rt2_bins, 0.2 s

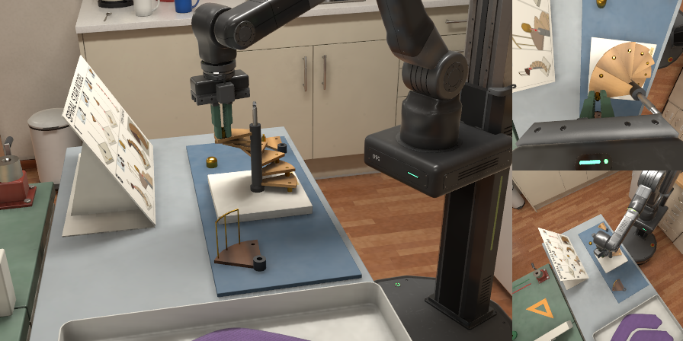R 643 -45 1043, -1 0 -100, -97 23 1, 10. Base. Camera 1287 1057 1572, -49 -75 -44, -83 56 -3

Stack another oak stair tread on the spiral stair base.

0 128 128 128 128 128 129 186 128 128 128
